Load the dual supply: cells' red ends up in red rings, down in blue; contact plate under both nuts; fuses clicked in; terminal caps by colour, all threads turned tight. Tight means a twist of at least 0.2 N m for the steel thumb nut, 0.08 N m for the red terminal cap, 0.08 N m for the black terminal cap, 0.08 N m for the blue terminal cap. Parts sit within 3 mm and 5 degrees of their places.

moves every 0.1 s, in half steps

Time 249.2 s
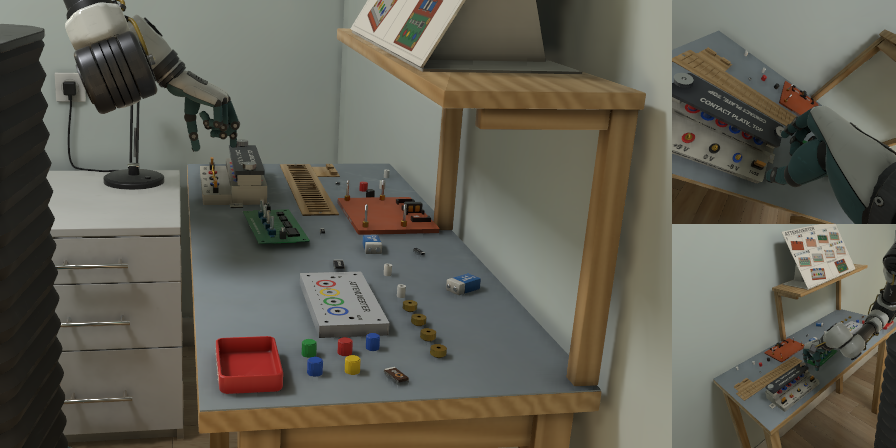C518 R447590645512599503599488507052t514507627i517588628m504560612r490540566l479539560e423547561

Ri507518496m502542512
Ri504508498m503523501
hold
hold
Rm500501500
hold
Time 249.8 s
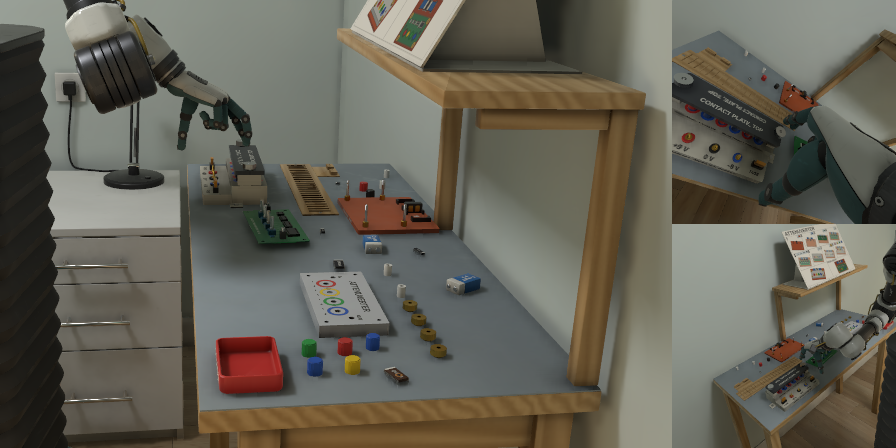C518 R447590645512599503599488507096t515487623i523606624m506606625r490540566l479539560e423547561

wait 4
R501498504499504501500t500507502i500497501m500496500
R508498506500510503500t500518502i500488501m500488500
R520500512500514503500m500488500
R532502516500516503500t499512500i500489500m500488500
R548504524499520504500t499510499i500490499m500488500
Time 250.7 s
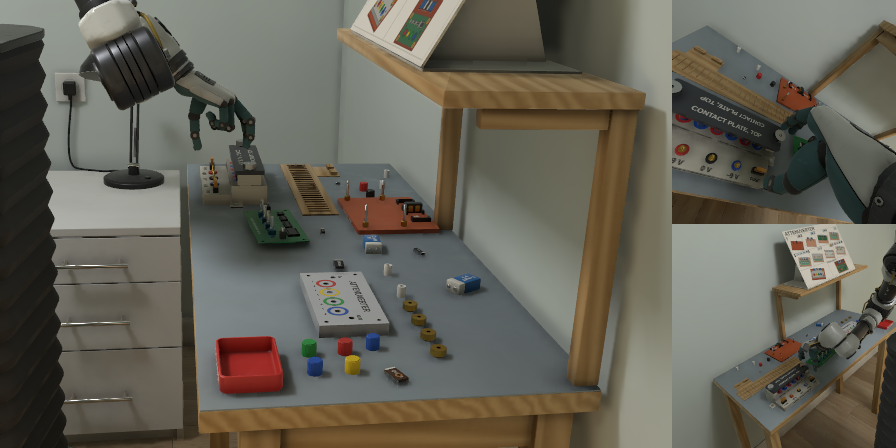C518 R451591646510599503599490498073t515505625i523593626m506593625r490540566l479539560e430545566

R560506528499522504500t500512500i500489500m500488500
R571506534499524504500t500513500i500489500m500488500
R579508535499524504500t500511500i500488500m500488500
R583510537500524503500t500509500i500488500m500488500
R583512537501522504500t500509500i500488500m500488500
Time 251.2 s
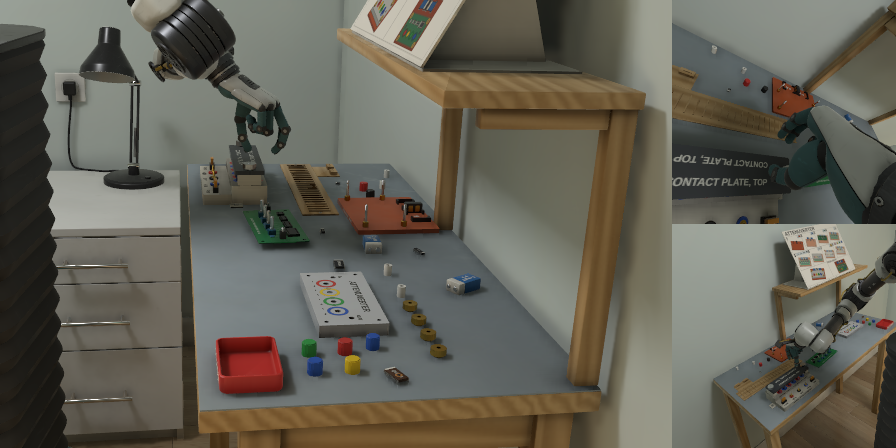C518 R468593653506600500598494479040t515520624i523576625m506576625r490540566l479539560e448535580

R583514537501520504500t500501500i500499500m500499500
R584514536501520504500t501508498i500496499m500496499r500500498l500500498
R581516536500518503500t500502499r499500500l501500500
R579518535501514501500t501508498i500493499m500494499r500500499l500500499
R573518533501508501500t500499501i500498501m500498501r500500501l500500501
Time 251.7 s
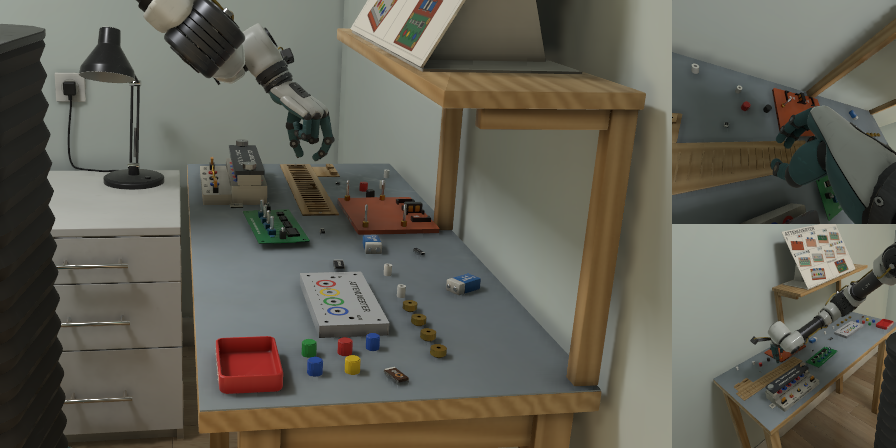C518 R493598663502600500592498461022t515529623i523566625m506566625r490540565l479539559e449538595

R570518530500504500500t500502500i500500501m500499500
R565518527500502500500t499496501m500501500
R558520525t500498501
R552518522500500500500
R546520522
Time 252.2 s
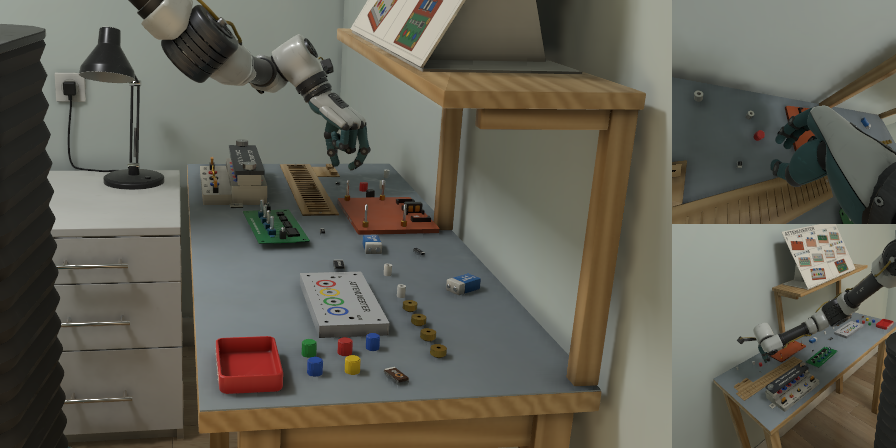C518 R510604670500600500591500458023t515528625i523566626m506566625r490540566l478539560e445542611

R539518518499500499500
R531518515499500499500
R521514510
R510512507
R503506503
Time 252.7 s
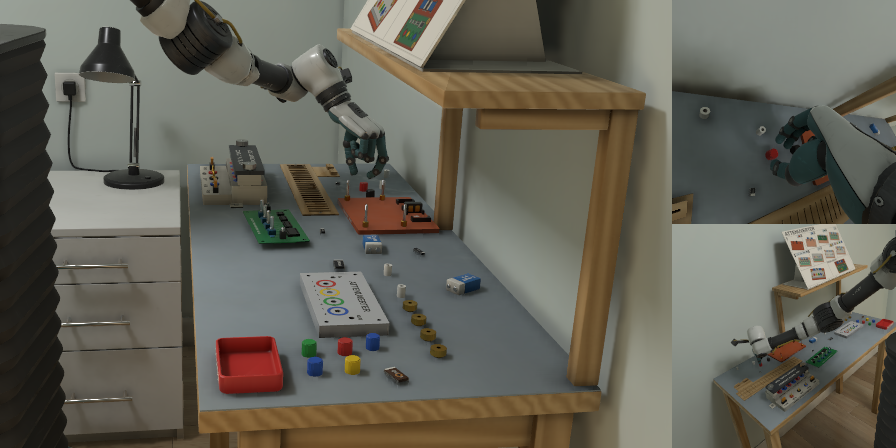C518 R518609674500600500590500457023t515528625i523566626m506566625r490540566l478539560e441541626

R500502500
hold
hold
R496496499
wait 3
R497494497
